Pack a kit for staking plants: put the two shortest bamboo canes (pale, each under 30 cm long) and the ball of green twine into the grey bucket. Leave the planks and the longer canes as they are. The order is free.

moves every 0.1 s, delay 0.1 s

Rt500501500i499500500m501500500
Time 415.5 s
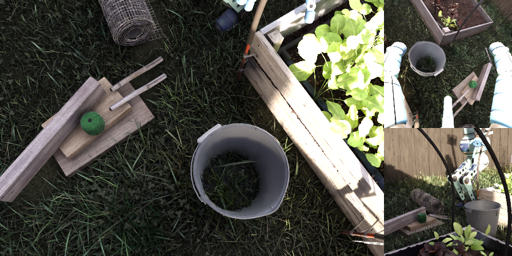C573 R538638352478556420405508531142t500418647i571541647m429541647e537518401

R494505502503497505500t500512500i490494500m510494500
R485513506509491512500
R476521510514486519500t500511499i491495499m509495499
R471527513517482523500t500507499i491495499m509495499
R469532515519480524500t500506500i490495500m510495500
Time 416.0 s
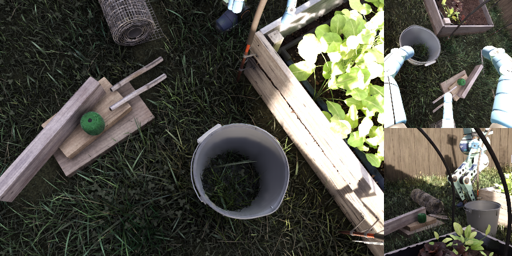C573 R528647356477564427403478511120t500432646i559534647m441534647e529521400

R468533516519478523500t500505500i490494500m510494500
R468535517520476522500t500506500i489494500m511494500
R468537518519476521500t500507500i490494500m510494500
R469539520519475520500t500508500i490494500m510494500
R470539521519474518500t500508500i490494500m510494500
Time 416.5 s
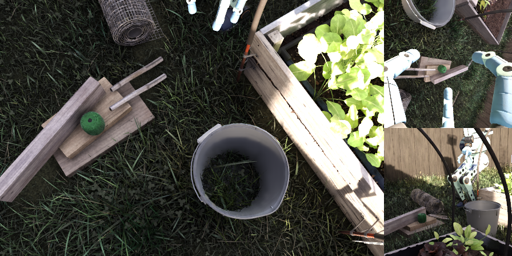C573 R511667366477578442427446458090t500442647i543525647m457525647e513533399

R470541522519474516500t500508500i490494500m510494500
R470543523518473515500t500509500i496497500m504497500
R471544524517472514500t500509500i496497500m504497500
R471546525517472513500t500512500i497498500m503498500
R472546525516472511500t500502500i495498499m505498499
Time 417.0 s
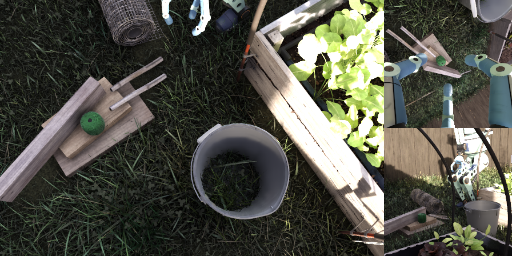C573 R494692379478588458477453415067t500456647i535520647m465520647e496551402

R473546526515472510500t500510498i484491496m516491496
R474547527513472509500t500503499i496498499m504498499
R475548527513472509500t500513498i488493497m512493497
R475548527512473508500t500500501i507504502m493504502
R477548527511474507500i507504502m493504502
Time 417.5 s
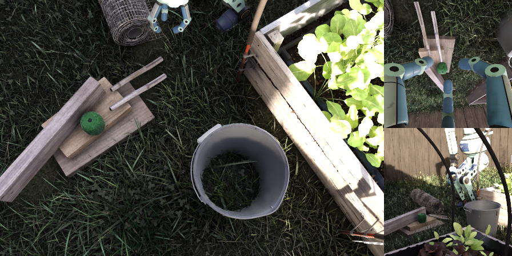C573 R480718394481594470531477408043t500467645i524514644m476514644e483573412

R477548528510474507500
R479546528509474507500
R482542525507477506500
R485535520506482505500
R490522513504489504500
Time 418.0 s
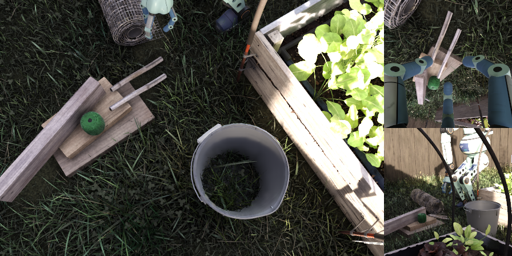C573 R469742408482596477570496429059t500462646i532519647m468519647e478596426

R496508506
R500501501500499500500
hold
hold
R500500500
R500502500
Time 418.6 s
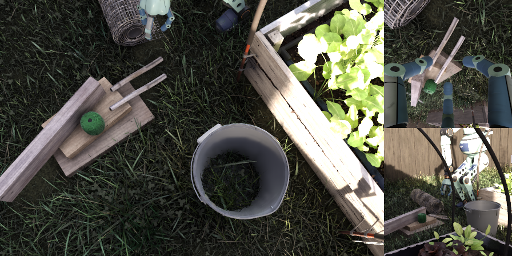C573 R468744409482596477573498432059t500462646i532519647m468519647e478598427

R500507500e500507500
R501513500e499513499
R501519501e499519499
R500524500e500524500
R499526500e500526500
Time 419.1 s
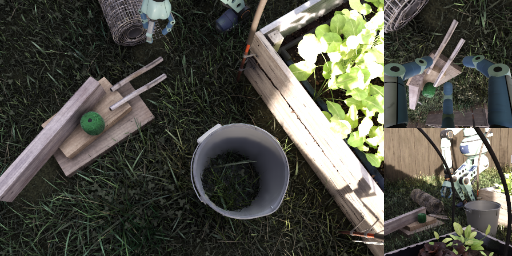C573 R468753410482596477573498431059t500462646i532519647m468519647e478606427

R500524500e498524499
R500522500e497522498
R500521500e497521497
R499520500e496520497
R499518499e495518496
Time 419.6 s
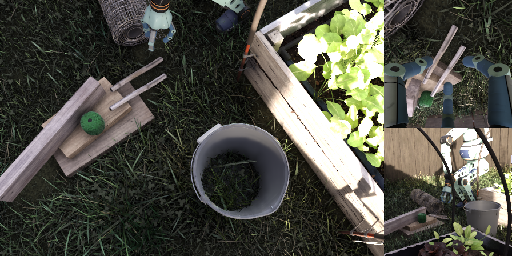C573 R468765410482596477573498431059t500462646i532519647m468519647e477619426

R500520499e495520496
R500521500e496521496
R499519500e495519496
R499518500e495519496
R500519500e496519496
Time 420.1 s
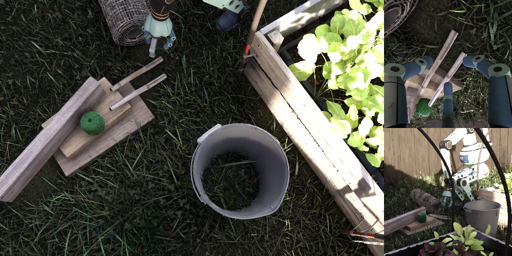C573 R467776409482596477573498431059t500462646i532519647m468519647e474630424

R500517500e497518496
R500512500e497513497
R500506500
hold
R500501500
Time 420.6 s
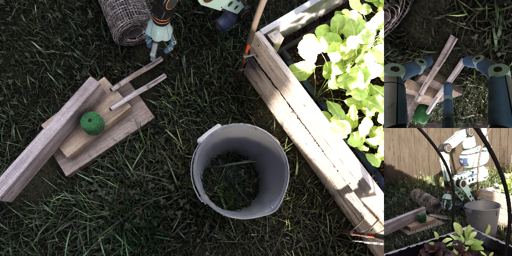C573 R467781409482596477573498431059t500462646i532519647m468519647e473635423

hold
hold
R497514497499500501500t500502500i499500500m501499500
R495528494498500502500t500503500i495497499m505497499
R495533494498501503500t500500501i499500500m501500500
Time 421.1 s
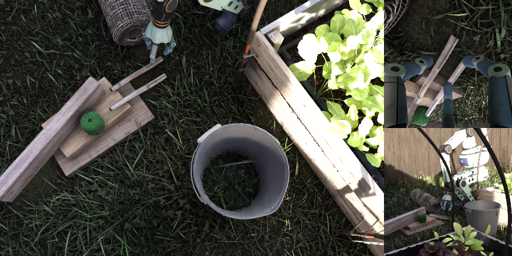C573 R466788408480595476573498432056t500464646i531518647m469518647e475641426

R495530495498501503500t500500501
R497524496498500502500t500499500
R498517498i501500500m499500500
R499512499499500501500t500501499m499500500
R500509499
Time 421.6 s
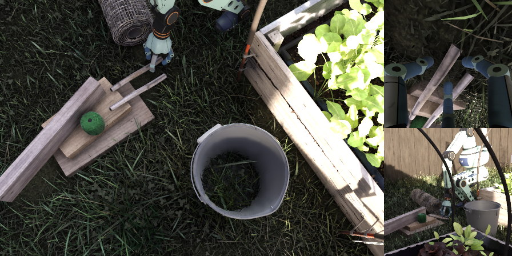C573 R465800406477594474572498431056t500464647i531518646m469518647e482654432

R500505499
R500502500
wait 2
Rt500505500i495497500m505497500
Rt500511500i490494500m510494500
Rt500511500i490494500m510494500
